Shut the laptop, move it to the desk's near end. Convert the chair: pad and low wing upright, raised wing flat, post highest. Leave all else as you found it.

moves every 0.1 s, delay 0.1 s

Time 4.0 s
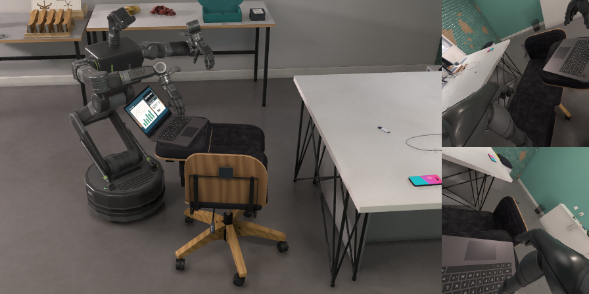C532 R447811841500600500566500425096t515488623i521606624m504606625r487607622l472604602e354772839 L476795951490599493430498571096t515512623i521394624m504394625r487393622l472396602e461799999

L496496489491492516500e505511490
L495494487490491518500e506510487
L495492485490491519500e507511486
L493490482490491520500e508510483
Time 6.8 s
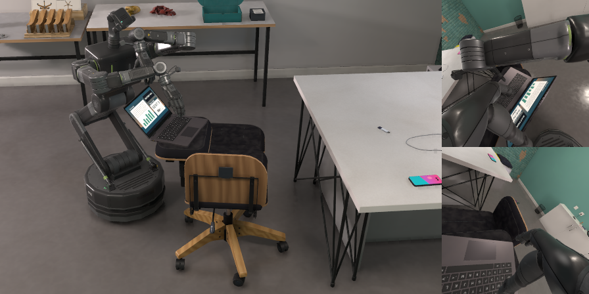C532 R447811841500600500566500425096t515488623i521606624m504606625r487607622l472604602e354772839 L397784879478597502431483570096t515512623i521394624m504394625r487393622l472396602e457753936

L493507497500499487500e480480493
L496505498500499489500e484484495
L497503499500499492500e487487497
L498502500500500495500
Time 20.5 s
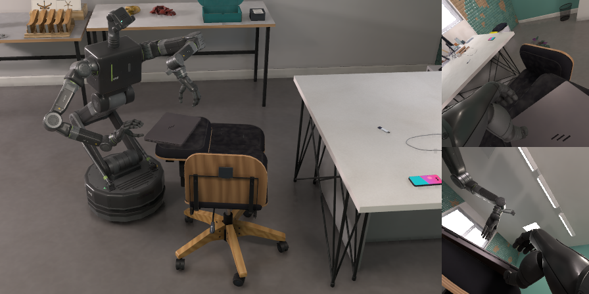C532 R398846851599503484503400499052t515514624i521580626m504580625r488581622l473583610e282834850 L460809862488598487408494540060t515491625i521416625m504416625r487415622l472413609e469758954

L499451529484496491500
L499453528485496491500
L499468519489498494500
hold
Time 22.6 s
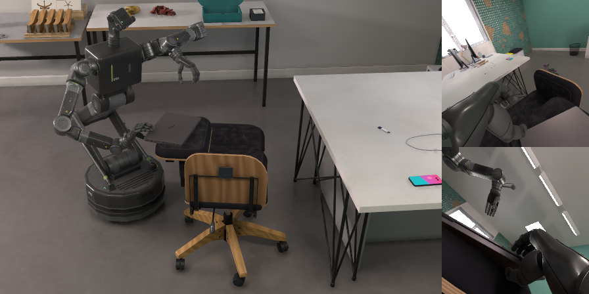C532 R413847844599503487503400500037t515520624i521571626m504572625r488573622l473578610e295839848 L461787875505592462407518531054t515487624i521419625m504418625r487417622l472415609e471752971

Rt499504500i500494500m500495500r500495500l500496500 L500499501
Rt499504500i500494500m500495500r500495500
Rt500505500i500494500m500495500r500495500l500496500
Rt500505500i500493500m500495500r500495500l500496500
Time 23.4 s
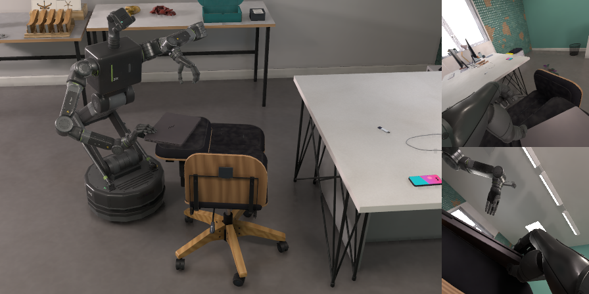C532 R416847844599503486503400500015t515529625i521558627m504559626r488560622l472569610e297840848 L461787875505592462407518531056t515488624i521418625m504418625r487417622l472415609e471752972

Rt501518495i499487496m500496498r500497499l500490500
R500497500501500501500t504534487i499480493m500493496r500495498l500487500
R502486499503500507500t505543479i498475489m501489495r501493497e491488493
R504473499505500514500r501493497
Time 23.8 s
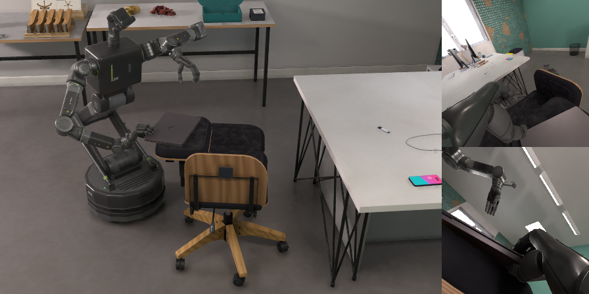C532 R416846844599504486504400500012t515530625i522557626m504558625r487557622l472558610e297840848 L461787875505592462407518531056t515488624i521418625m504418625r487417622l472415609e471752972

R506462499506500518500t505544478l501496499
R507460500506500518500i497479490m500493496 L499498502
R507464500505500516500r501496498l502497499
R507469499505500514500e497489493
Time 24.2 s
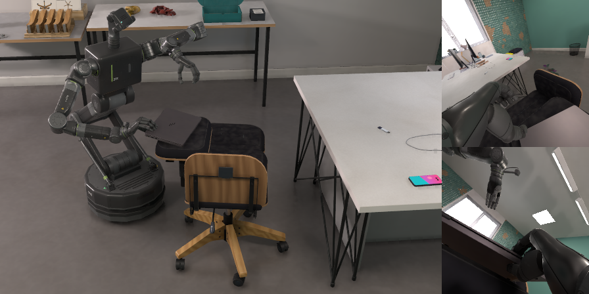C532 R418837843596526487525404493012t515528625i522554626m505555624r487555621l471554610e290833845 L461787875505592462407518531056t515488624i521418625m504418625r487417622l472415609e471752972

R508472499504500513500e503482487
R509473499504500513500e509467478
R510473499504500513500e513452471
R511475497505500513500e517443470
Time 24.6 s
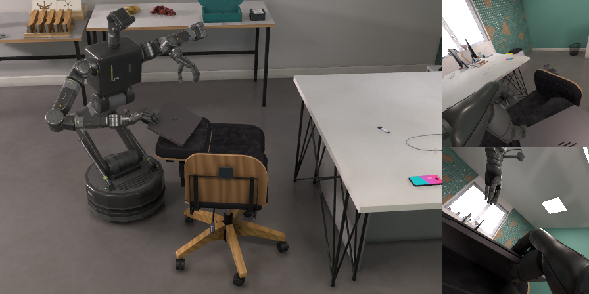C532 R421827842589544490543411488012t515529625i522555626m505556624r488556621l472554610e290825840 L461787875505592462407518531056t515488624i521418625m504418625r487417622l472415609e471752972

R513476496505501514500
R515475495505501515500
R514478498504500513500e524434483
R512481499504500511500e526428488
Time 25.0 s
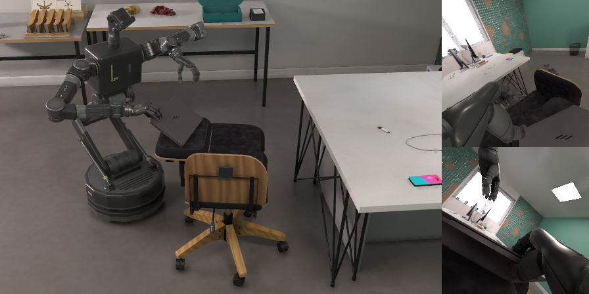C532 R426820841579561493559421482011t515529625i522555626m505556624r488555621l472554610e297804830 L461787875505592462407518531056t515488624i521418625m504418625r487417622l472415609e471752972

R510484498503500509500e527423496
R510484496503501508500e525426502
R510484496502500508500e529424509
R515482495503500511500e539416521
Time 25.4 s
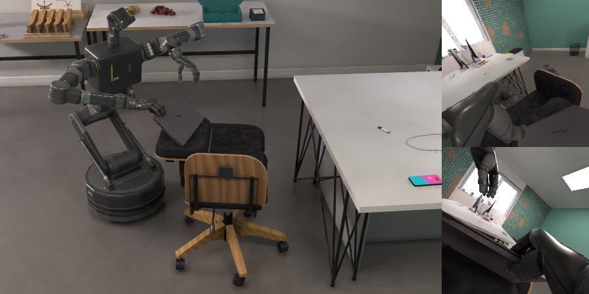C532 R430816840570571497569431479012t515529625i522555626m505556624r488555621l472554610e306776827 L461787875505592462407518531056t515488624i521418625m504418625r487417622l472415609e471752972

R520478493504500515500e548410534
R525476491505501518500i497477489m500493497l502497499e550418543
R527476491505502519500e549438544
R529478490506502519500
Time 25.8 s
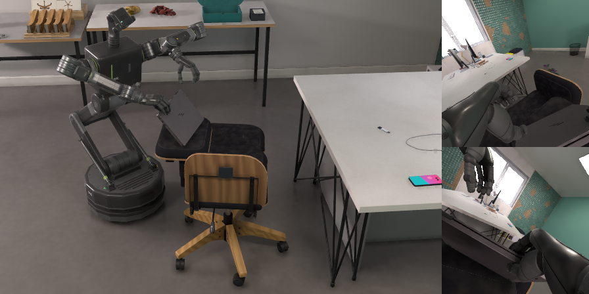C532 R437810838556583501580445476012t515529625i522555626m504556624r488555621l472554610e322746837 L461787875505592462407518531056t515488624i521418625m504418625r487417622l472415609e471752972

R530480489506501519500
R531482489506501519500e544494522
R531484489505501519500e544507515
R522488492504502514500t506544477e534510509
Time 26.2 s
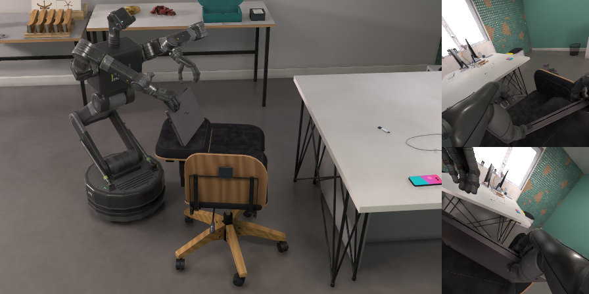C532 R448805834533594508591470473012t515529625i520556626m504556625r488556621l472554610e339735849 L461787875505592462407518531056t515488624i521418625m504418625r487417622l472415609e471752972

R510491496
R500494499500501501500
Ri499474488
hold
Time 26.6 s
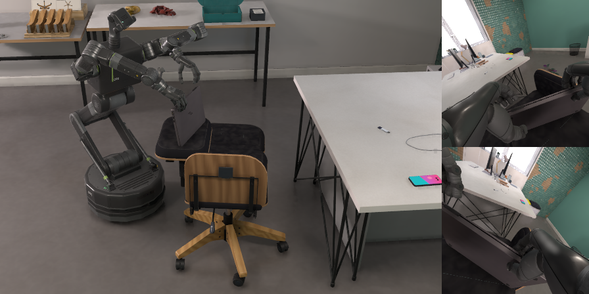C532 R454803832521597512594483471011t517531624i520557627m504556625r488555621l473553610e347738852 L461787875505592462407518531056t515488624i521418625m504418625r487417622l472415609e471752972

Rt503541478i499472486m501491495r500497499l500498499
R499496500
R498496500 L499500500
R497496500 L498500499
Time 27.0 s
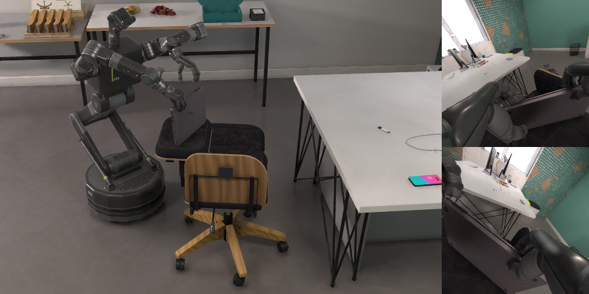C532 R453803832521597511594483471011t518532624i521558627m505557625r488554621l473551609e347737852 L461787875505592462407518531056t515488624i521418625m504418625r487417622l472415609e471752972

Rt501540479i498471486
hold
hold
R498496500 L506504498t500496500i500504500m500504500r500504500l500503500
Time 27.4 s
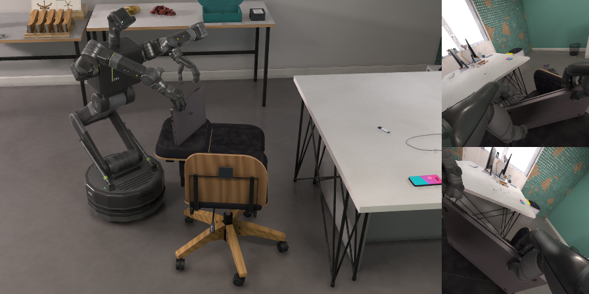C532 R453803832521597511594483471011t518532624i522558627m505557625r488554621l473551609e347737852 L461787875505592462407518531056t515488624i521418625m504418625r487417622l472415609e471752971

L512510496t500490500i500510500m500509500r500510500l500509500
L515517496t500488500i500512500m500511500r500512500l500511500e504509501
L511520497t500489500i500512500m500511500r500512500l500511500
Rt500540480l501499500 L508521498t500490500i500512500m500511500r500512500l500511500
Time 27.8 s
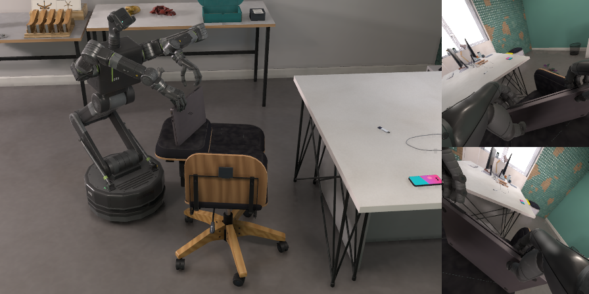C532 R453803832521597511594483471011t518532624i522558627m505557625r488554621l473552609e347737852 L465791873505592462407517531039t515480624i521427625m504426625r487426622l472424609e472754972

L506522498t500491500i500505500m500507500r500505500l500505500
L505531498t500498500i500505500m500504500r500502501l500505500
Rt499541479 L505537496t500497500m500502501r499498503l500503500
L504537496t500499499m500496502r499499505l500506500
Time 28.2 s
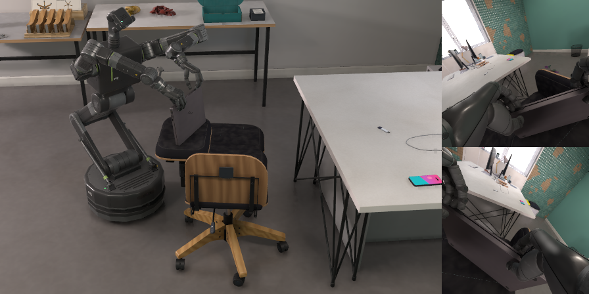C532 R453802833522597511594482471011t518531624i522558627m505556625r488554621l473552609e347737852 L468794873508592461407521530017t515470624i521436625m504440622r488442617l472433609e473757972

R502500498 L502501498500500500500i500500499m500494504r499495507l500504500
L503500499t500501500i500498500m499491505r499488509l501500500
L505501498i500497500m499491505r499489507l500495500
R500498502 Lt500502501i500497501m500496502r499492502l500494500
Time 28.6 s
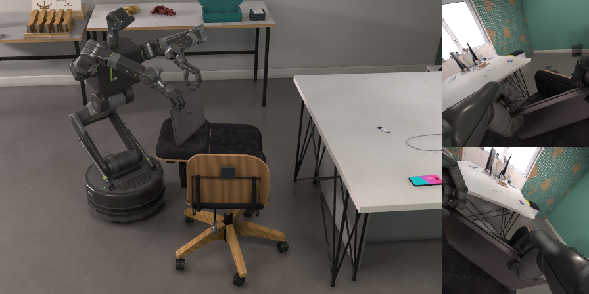C532 R452802831522597511594482470011t517531624i522558627m505556625r488554621l473552610e347738852 L468794872510592461408523531016t515470624i521438625m504439623r488446619l472438609e473757971

Li500498500m500496502r499490504
L498505502500501502500t500506500i500494500m500491502r499482504l500494500
L500504501500502502500t500511500i500489500m500484502r499475504l500489500
L500503500501504503500t500512500i500488500m500482501r500476503l500488500
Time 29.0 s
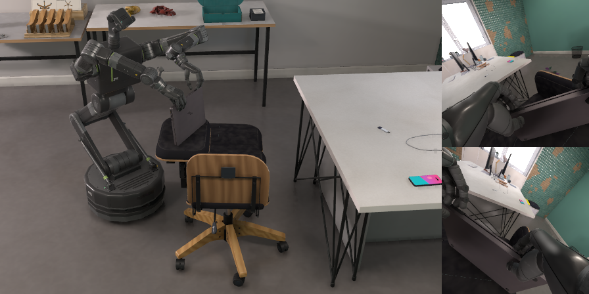C532 R453802832522597511594483470011t517531624i522558627m505556625r488554621l473552609e347737852 L469794872509591460408523531024t515473624i521434625m504434625r488440619l472431610e473757972

Rt498540479i497470485m500492496l500499499 L501502501501504503500r499479501
L500500502501504503500m500498500r499483499
Rt496538480i497468484 L500498502500504503500m500504500r498488499e500498507
L499496502500504503500m500506500r499495500
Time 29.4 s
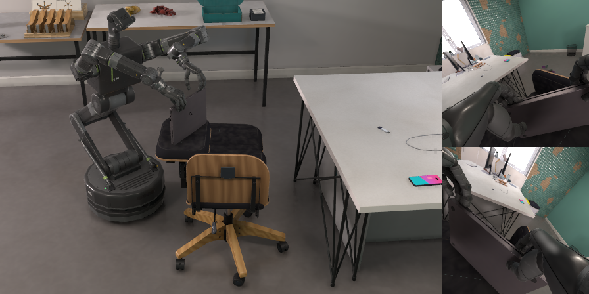C532 R453802831521597511594483470010t519533624i521560627m505557625r488553621l473550609e347737852 L469794872505592461408520535050t515484624i521422625m504416626r488415621l472420610e474758973

L499496502500504502500m500503500r500509501
L499497501500504501500r501512501
Rt497540480i497470485l501499500 L499497500500502501500r500510500
Ri497472486l502498499 Lm500499500r500505500
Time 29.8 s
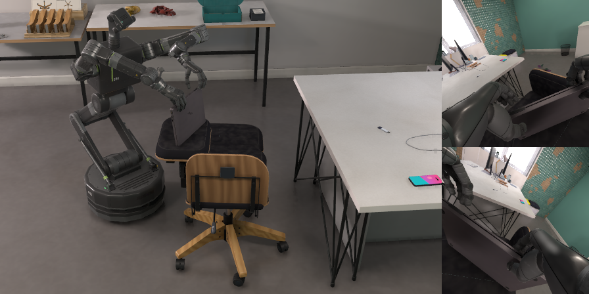C532 R453802832521597511594483470011t517531624i522558627m505557625r488554621l472552609e347737852 L469793872501592461410517540047t515485624i521422625m504422626r487414621l472419610e474757976

L498498501
hold
L499500501t500498500i500503500m500503500r500503500l500501500
R499497501 L500505500t500495500i500505500m500505500r500505500l500504500
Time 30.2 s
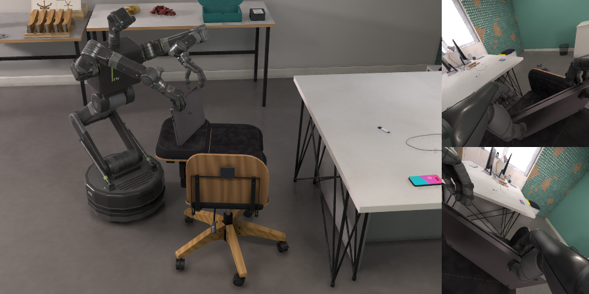C532 R453802832521597511594483471011t516531624i522557627m505556625r488555621l473552609e347737852 L469793872499592462410516540048t515485624i521422625m504421625r487421622l472419610e474757976

L500512499501500499500t500499500i500501500m500501500l500505500
L500517499t500490498i500504499m500502499
L500518498t500499500i500501500m500502500l500501500
Rm500493497r500498499l503498499 L501517498500500499500t500494500i500504500m500503500
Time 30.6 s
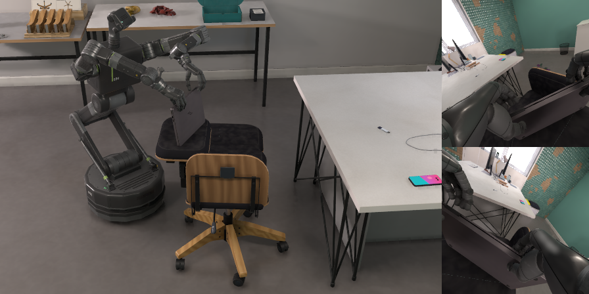C532 R453802832521597511594483471011t516531624i522557627m505556625r488555621l473552609e347737852 L469797872500593462410517541040t515480624i521425625m504425625r487426622l472424610e474759975

L501515499t501488498i500507499m500505499
L500510500t500502500i500499500m499500500
Lm500499500
hold
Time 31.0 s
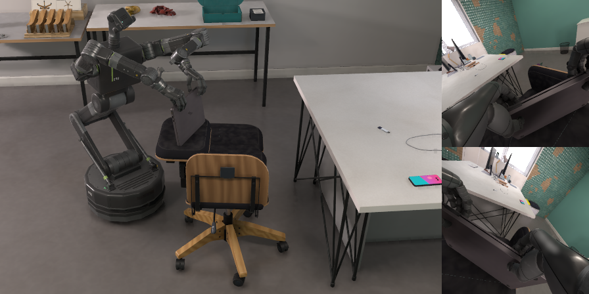C532 R453802832522597511594483470011t515531624i522557627m505557625r487555621l474553609e347737852 L470803871501593462410517541027t516472623i521431625m504429625r487426622l472424610e475762974

hold
hold
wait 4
Lt500495500i500504500m500504500r500505500l500504500
hold
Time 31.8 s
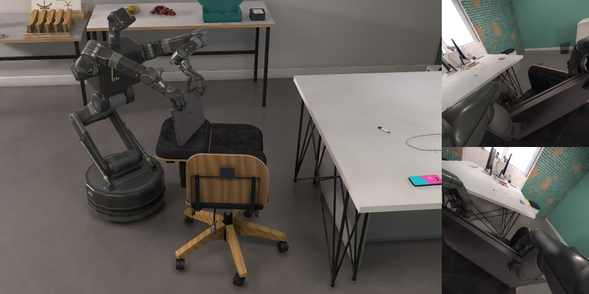C532 R453802832522597511594482471011t515530624i522557626m505557625r487555621l474553609e347737852 L470803871501593462410517541038t515480624i521427625m504427625r487426622l472424610e475762974

Li500504500m500504500r500505500l500504500
Lt500497500i500504500m500504500r500505500l501505500
Lt500497500i500504500m500504500r500505500l501505500
Lt500497500i500504500m500504500r500505500l500505500
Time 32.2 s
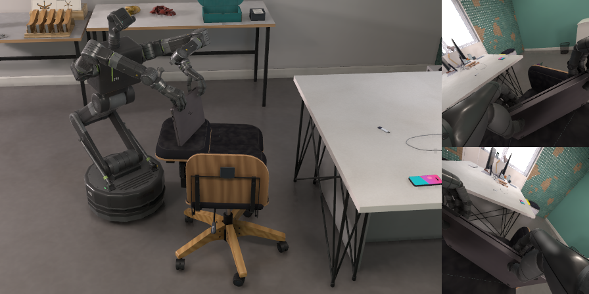C532 R453802832522597511594482470011t515531624i522557626m505557625r487555621l474553609e347737852 L470803871501593462410517541027t515475624i521432625m504433625r487433622l472430610e475762974

Lt500501500i500504500m500504500r500505500l500505500
Rl501498499 Lt500502500i500504500m500504500r500505500l500506500
Li500504500m500504500r500505500l500506500
Li500504500m500504500r500505500l500506500
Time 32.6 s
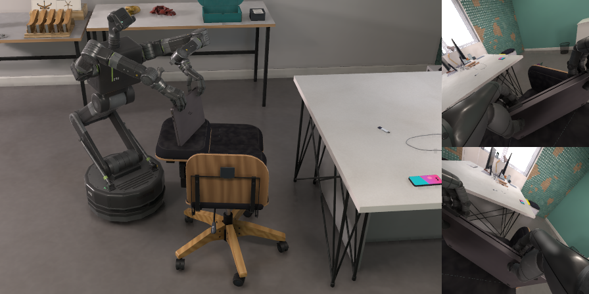C532 R453802832522597511594483470011t515531624i522557626m505557625r487555621l473553609e347737852 L470803871501593462410517541023t515475624i521437625m504438625r487440622l472437610e475762974

Li500504500m500505500r500505500l500506500
Li500505500m500505500r500505500l500506500
Li500505500m500505500r500505500l500505500
Li500505500m500505500r500504500
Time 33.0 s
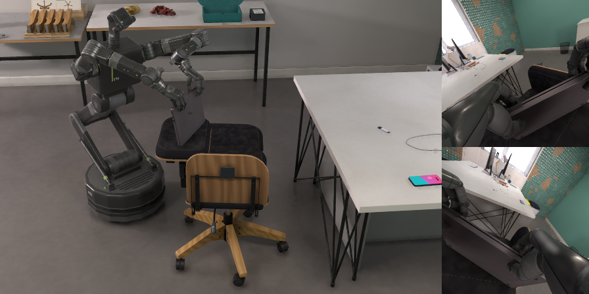C532 R453802832522597511594482471011t515531624i522557626m505557625r487555621l473553609e347737852 L470803871501593462410517541018t515476624i521443625m504444625r487446622l472445610e475762974

Li500505500m500505500r500501500
Lt500497500m500502500r500501499
Lt501481496i499507497m500502498r501503499l500502500
Lt503466488i499513493m500506496r501504498
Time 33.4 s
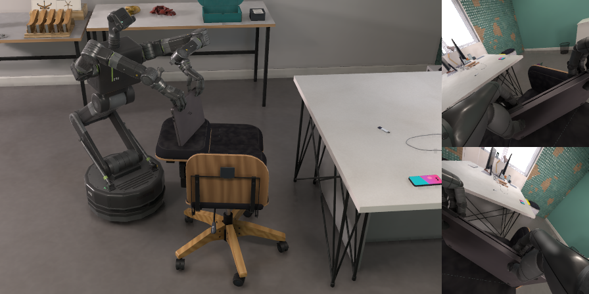C532 R453802832522597511594482471011t515530624i522557626m505557625r487556621l473554609e347737852 L470803871501593462410517541015t515477625i521447626m504447626r487448622l472447610e475762974

Lt505457481i498520489m501510494r501505498
Lr501506497l501502499
R501495500501500503500 L496495502501498502500t505458481i497522489m501513494l501504499
R505491499502500507500e514510500 L491491504502494506500
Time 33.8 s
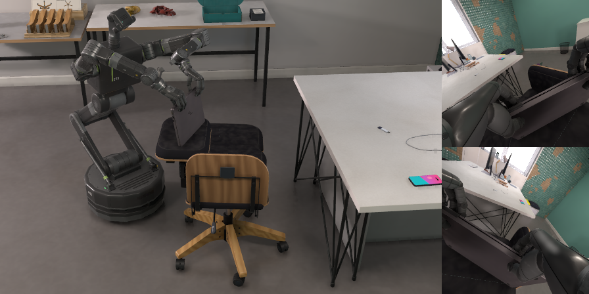C532 R453802832521597511594483470011t515530624i522557626m505557625r487556621l473554609e347737852 L470803871501593463410517541011t516473624i522447625m506447625r488448622l472448610e475762974

R505486498503500509500e516513498 L487485506503491509500i497522489l501503499
R500479500503500507500e508509497 L485479506503492508500
R493475501502500504500t502542479i497475487m500493497r501496499l502494498e500501499 L484473506502495504500
R488473502e492497497 L485471506
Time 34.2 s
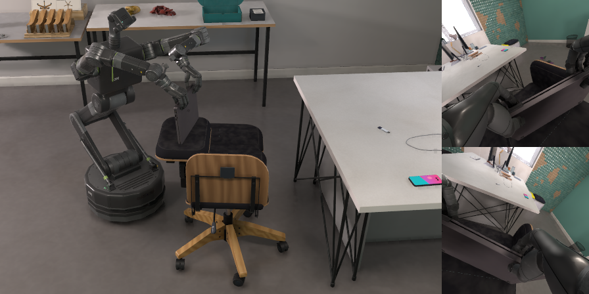C532 R455799831512598515595493471011t513530625i522555626m505557625r487557622l473557610e351740852 L467800873495594466406507533011t516473624i521447625m507448625r488449621l472450609e474759972

R489477502i497476488r501495498e492497497 L488475505500499501500
L493485503
hold
hold
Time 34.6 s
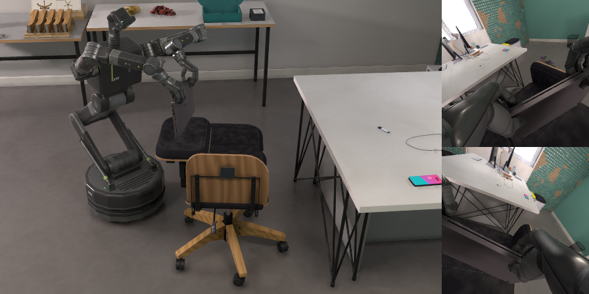C532 R451792833510598515596495471011t513529625i522555626m504557625r488558622l473557610e348739851 L462792874494594466405505532011t517473624i521447625m507447625r488449621l473450609e472755972

Rt504542479l502492497
hold
Lt503458480m498513492l502502499 B500504502
B499511504
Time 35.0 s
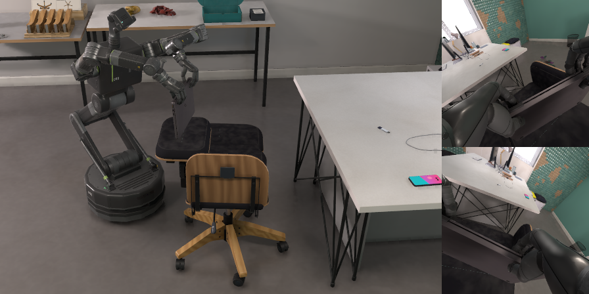C532 R452792832510598516596495471012t513529625i522555626m504557625r488557622l473557610e348739851 L463792874494594466405505532011t517473624i521447625m507447625r488449621l473450609e472755972

B498520507
Lm496514492l500501500 B497528510
R502496503t505543479i497477489m500494497 B496536513
B496544515
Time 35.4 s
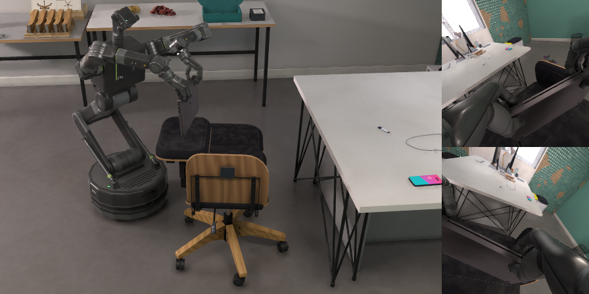C532 R460792841509598516596495474012t513529625i522555626m504557625r488557622l473557610e354739856 L470792883495594466405505530011t516473624i521447625m508448625r488449621l473450609e477755979

B495550517
Lm498513493l502502499 B494555520
B493559522
B493564523
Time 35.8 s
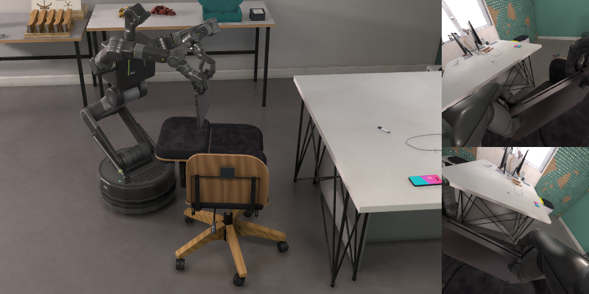C532 R480792863508598517598495479012t513529625i522555626m504557625r488557622l473557610e372739871 L488792905497594466403505525011t516473624i521447625m508448625r488449621l473450609e489755999

Rt506543479m500494498 Lm497514492l501501499 B493567523
B493569524
Lm499513493 B493570525
Lm504509496l501500500 B492569525
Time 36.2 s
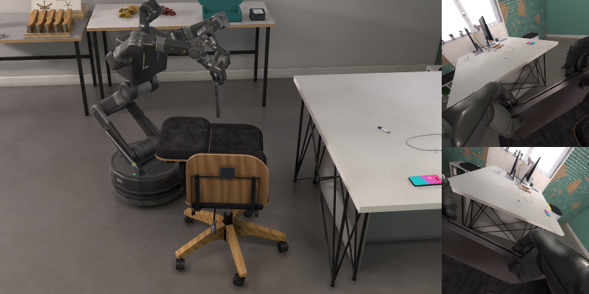C532 R505792893507598517599495485012t514529625i522555626m504557626r488557622l473557610e396739893 L510792936499594466402505518011t516473624i521447625m501448625r488449621l473450609e504755999

B492568524
Lm501512493l499500500 B493566523
B494562522
B494557521
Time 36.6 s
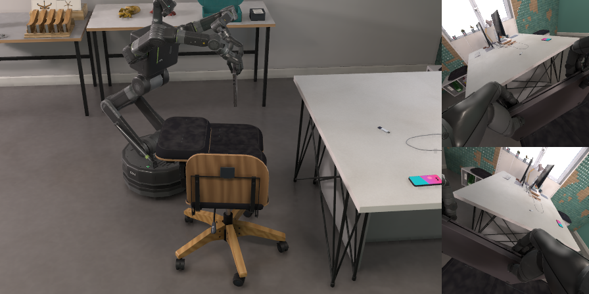C532 R525792921506598517600495491012t514529625i522555626m504557626r488557622l473557610e419739918 L527792964501594466401505512011t516473624i521446626m505447626r488448621l473449609e517755999

Lm498514492l500501500 B494553519
Rt507543479 B495546516
B496540514
Lm497515492l501502499 B497532512
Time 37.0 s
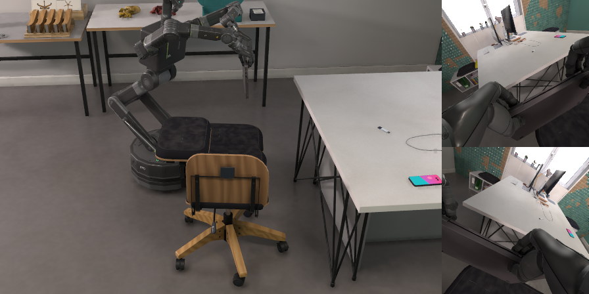C532 R543792950505598517600495497012t514529625i522555626m504557626r488557622l473557610e436739938 L543792993503594466400505506011t516473624i521447625m509447625r488448621l473449609e526755999

B498524509
Lm499514492r501506497 B499516506
Lm503510495l501501500 B499508502
B502504501
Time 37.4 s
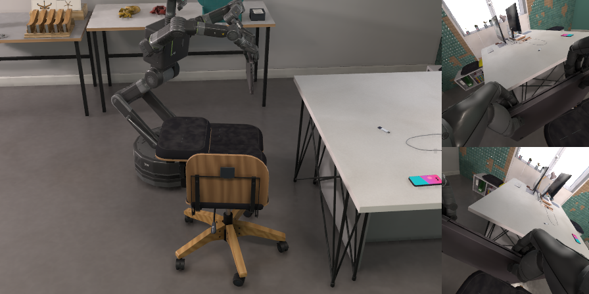C532 R550792961505598518600495500012t514529625i522555626m504557626r488557622l473557610e444739948 L548792999504594466400505504011t516473624i521447625m501448625r488449621l473450609e530755999

B507507502
Lt503459481m502512494l500501499 B514513506
B521520508
B527526511
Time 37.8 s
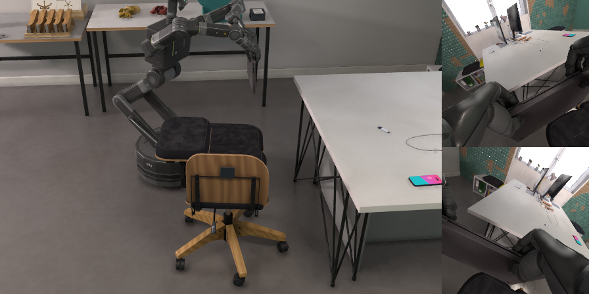C532 R554792963505598518600495501012t514529625i522555626m504557626r488557622l473557610e449739950 L552792999505594466400506503011t516473624i521446626m505447626r488448621l473450609e533755999

Lm500513493 B532532513
Rt508543479i497477489m501494497l502492497 B537536515
B541541516
Lm502511494 B545544517
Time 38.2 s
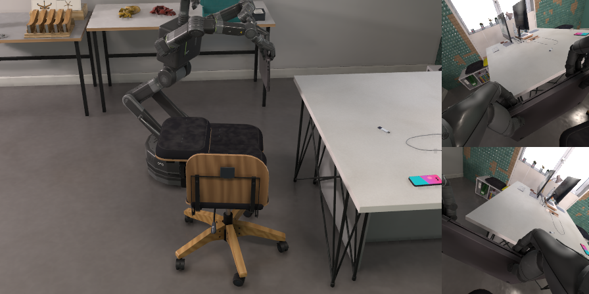C532 R577792973504598518600495505012t514529625i522555626m504557626r488557622l473557610e470739955 L574792999506594466400505499011t516473624i521446625m502447625r488448621l472450609e548755999

B548548519
L500497503 B551550520
B552552521
B553552521
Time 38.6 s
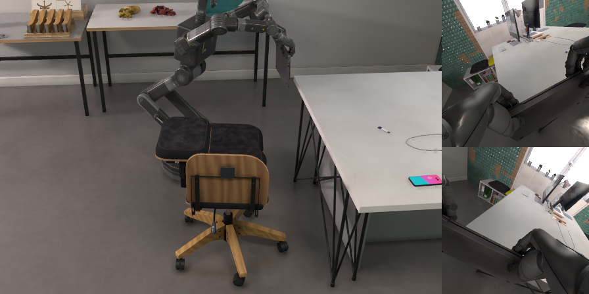C532 R609792988503598518599495510012t514529625i521555626m504556626r488557622l473557609e501739964 L603792999507594466400505494011t516473624i521446625m502447625r488448621l472450609e572755999

B552552521
B551551521
Lt502459480m503512493r501505498 B550550520
Ll500500501 B549548519
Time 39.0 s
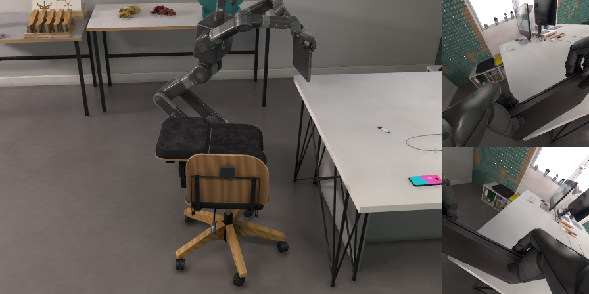C532 R642792999502598518599495516012t514529625i521555626m504556626r488557622l473557609e535739977 L633792999509594467401505488011t516473624i521446625m502447625r488448621l472450609e596755999

B545545518
B541541516
Lt502459481m500514492r500506497l500503499 B536536514
B531530512
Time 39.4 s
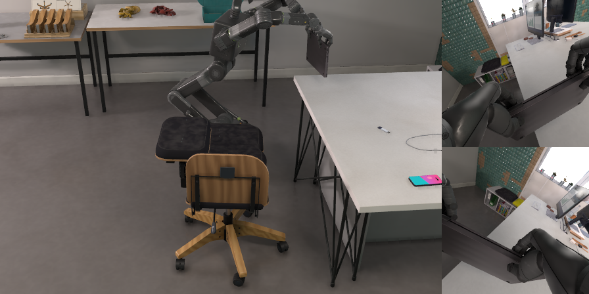C532 R669793999501598518598495521012t514529625i521555626m504556626r488557622l473556609e565739989 L659792999511594467402505482011t516473624i521446626m505447625r488448622l472449610e617755999

B526525511
B520519508
Lm496514492l502501500 B514513505
Rt509543478i498478489r501496499l501492497 B507507503
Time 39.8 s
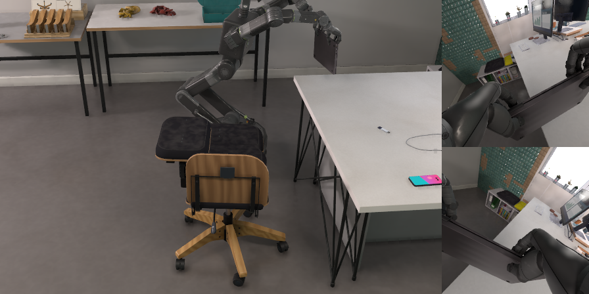C532 R683792999500598518597495524012t514529625i521555626m504556626r488557622l473556609e582739997 L671792999512594468402505480011t516473624i521447625m509447625r488448621l472450610e629755999

hold
Lm496515491
hold
hold
